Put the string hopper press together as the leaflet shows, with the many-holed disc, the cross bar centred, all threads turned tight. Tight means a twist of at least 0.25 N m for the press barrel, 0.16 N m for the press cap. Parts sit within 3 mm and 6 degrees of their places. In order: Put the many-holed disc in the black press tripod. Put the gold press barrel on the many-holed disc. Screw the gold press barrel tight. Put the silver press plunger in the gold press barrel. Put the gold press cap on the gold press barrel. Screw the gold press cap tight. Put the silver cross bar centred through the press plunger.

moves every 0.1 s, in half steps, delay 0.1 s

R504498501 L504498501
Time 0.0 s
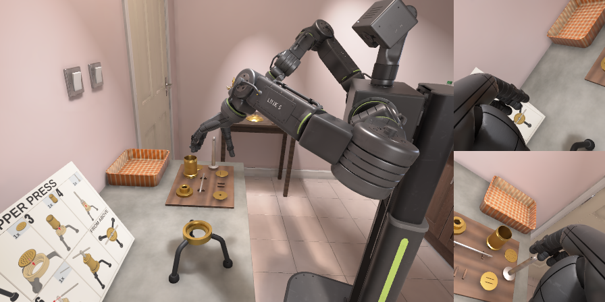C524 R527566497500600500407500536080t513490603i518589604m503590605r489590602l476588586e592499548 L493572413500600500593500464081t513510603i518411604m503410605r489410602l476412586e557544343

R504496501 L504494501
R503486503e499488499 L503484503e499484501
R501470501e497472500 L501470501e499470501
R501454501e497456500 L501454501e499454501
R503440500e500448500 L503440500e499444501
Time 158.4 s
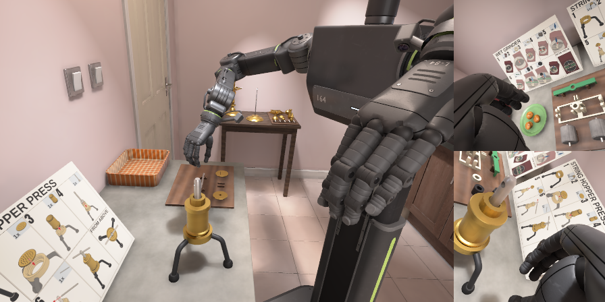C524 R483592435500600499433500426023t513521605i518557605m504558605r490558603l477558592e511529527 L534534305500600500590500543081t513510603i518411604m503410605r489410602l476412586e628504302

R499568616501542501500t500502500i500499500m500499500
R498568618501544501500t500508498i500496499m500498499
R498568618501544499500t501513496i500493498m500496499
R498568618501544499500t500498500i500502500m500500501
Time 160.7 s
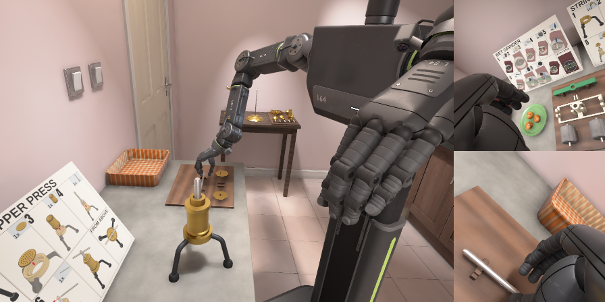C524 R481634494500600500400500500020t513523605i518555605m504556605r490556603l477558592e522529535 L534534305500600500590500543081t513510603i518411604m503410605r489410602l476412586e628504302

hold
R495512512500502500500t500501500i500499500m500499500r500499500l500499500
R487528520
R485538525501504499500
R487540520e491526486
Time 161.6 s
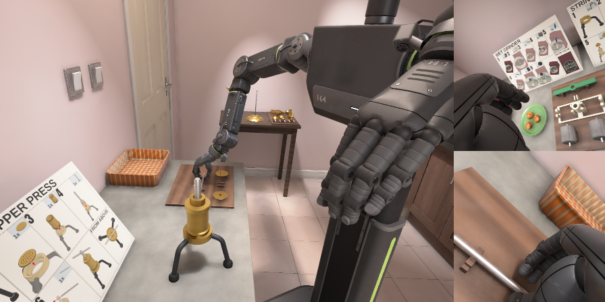C524 R478642498500600500400500501018t513524605i518555605m504555605r490555603l476557592e521535532 L534534305500600500590500543081t513510603i518411604m503410605r489410602l476412586e628504302

R501514501
hold
hold
R501500501t500503500i500498500m500497500r500496500l500497500
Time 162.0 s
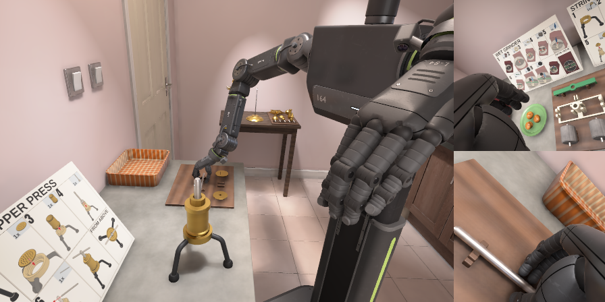C524 R478645498500600500400500501018t513524605i518555605m504555605r490555603l476557592e520537531 L534534305500600500590500543081t513510603i518411604m503410605r489410602l476412586e628504302

Rt500505500i500495500m500495500r500494500l500495500
Rt500505500m500495500r500494500l500495500
Rt500505500i500495500m500495500r500494500l501495500
Rt500505500i500495500m500495500r500494500l501495500
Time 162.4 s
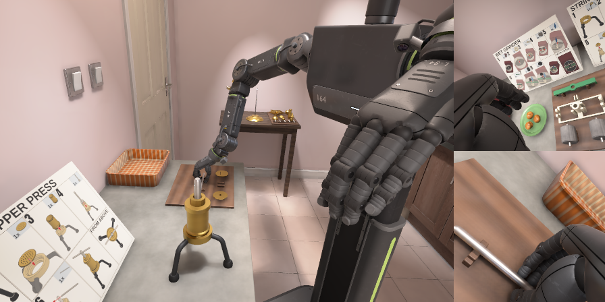C524 R478646498500600500400500502009t513528605i518550605m504550605r490550603l476553592e520537531 L534534305500600500590500543081t513510603i518411604m503410605r489410602l476412586e628504302

Rt500505500i500495500m500495500r500494499l500495500
Rt500500499i500494500m500494500r500499499l500495500
Rt500505498i500498499m500499499r500498499l500494500
Rt500509497i499497498
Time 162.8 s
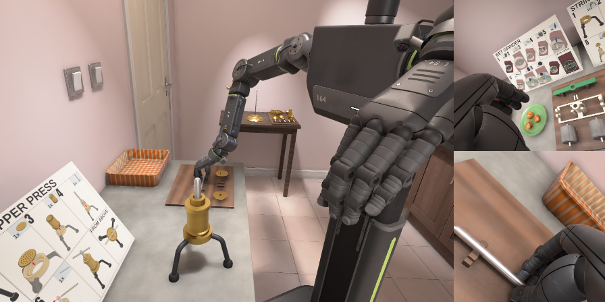C524 R477645498500600500400500501005t513529605i518547606m503546606r489546603l477547592e520537531 L534534305500600500590500543081t513510603i518411604m503410605r489410602l476412586e628504302

Ri499499498r500499500
Rt501510498i500497499m500498499
Rt501508498i500496499m500497499r500498499l500499500
hold
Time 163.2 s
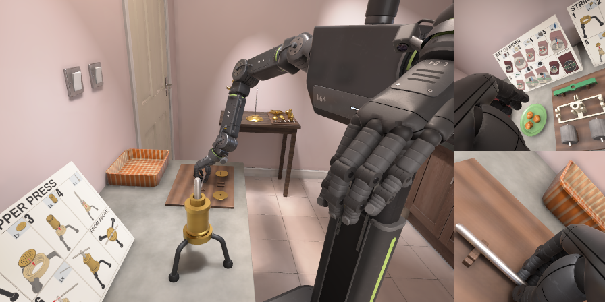C524 R478646498500600500400500501004t513531605i517547605m503547606r489547603l477543592e520537531 L534534305500600500590500543081t513510603i518411604m503410605r489410602l476412586e628504302

hold
R503468500
R501436496499498501500
R498406476496490502500
R492396449493480505500
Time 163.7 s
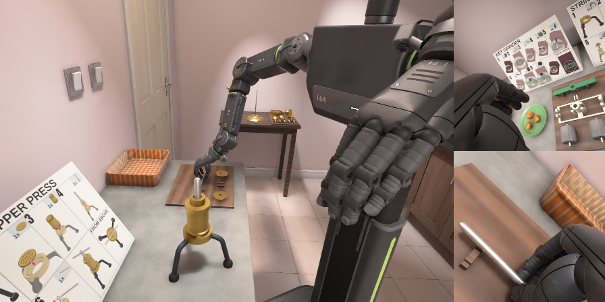C524 R477640498500600500400500501003t513531605i518547606m503546605r489545602l477542592e521531534 L534534305500600500590500543081t513510603i518411604m503410605r489410602l476412586e628504302

R487400420489466506500
R481412399488458508500
R480422386486450509500
R479426381485448511500t499508498i500495498r501500500
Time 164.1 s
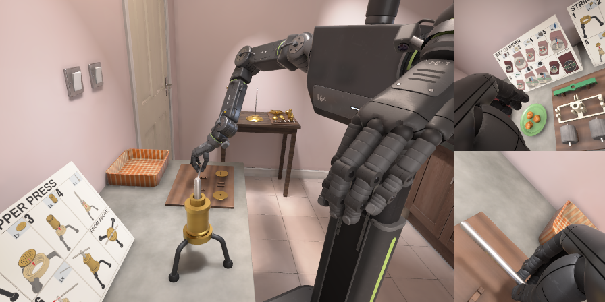C524 R475624484497600495402496482003t513531605i518547606m503546605r489545602l477542592e522525536 L534534305500600500590500543081t513510603i518411604m503410605r489410602l476412586e628504302

R479426378484448512500
R479426378482448511500
R479424378483448509500
R478424379483448509500
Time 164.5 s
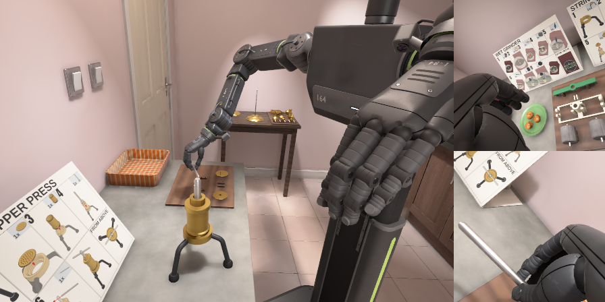C524 R471612464494599485412488455003t513531605i518547605m503546605r490546602l477542592e519525534 L534534305500600500590500543081t513510603i518411604m503410605r489410602l476412586e628504302

R478424379485448511500
R476426378484448512500e450506460
R476424378482448511500
R478426379482450511500
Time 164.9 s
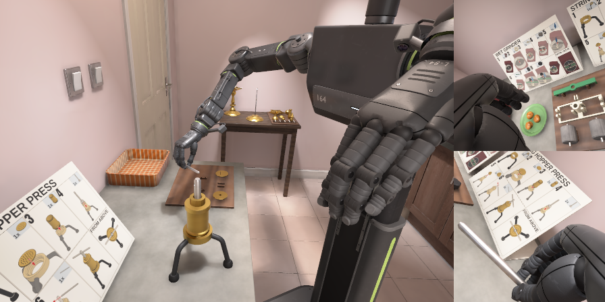C524 R467599443495597475430479432003t513531605i518547605m503546605r490546602l477542592e512526529 L534534305500600500590500543081t513510603i518411604m503410605r489410602l476412586e628504302

R480434395486456509500
R483444412488462508500
R488450421489466506500
R487452423489468506500
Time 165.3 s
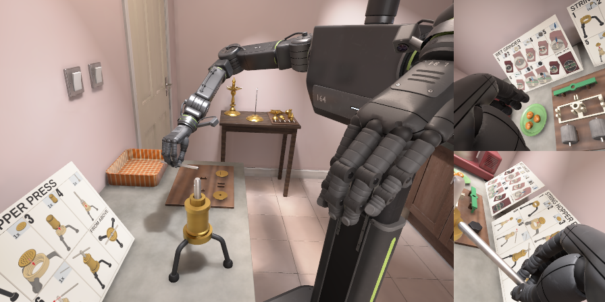C524 R464589425499594466450470419003t513531605i518547605m503546605r490546602l477542592e501520519 L534534304500600500590500543081t513510603i518411604m503410605r489410602l476412586e629504302

R481450426491470510500r499500500
R476448432492470512500e444390381
R477444422491464510500e461424391
R479438405489456509500e467450385
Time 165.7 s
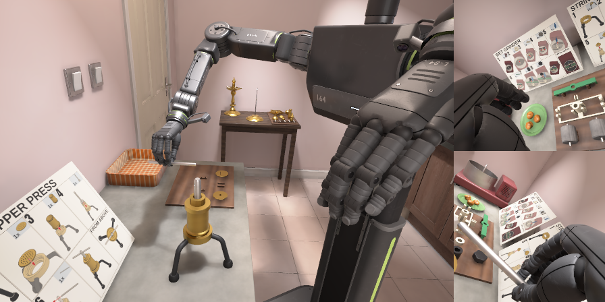C524 R462582413500592461465463414003t513531605i518547605m503546606r489546602l477542592e492504504 L534534304500600500590500543081t513510603i518411604m503410605r489410602l476412586e629504302

R480450389488444510500e465486370
R478474382482432514500e467528361
R481516396482428514500e473578370
R488556424481432512500e482622383 Le497494500
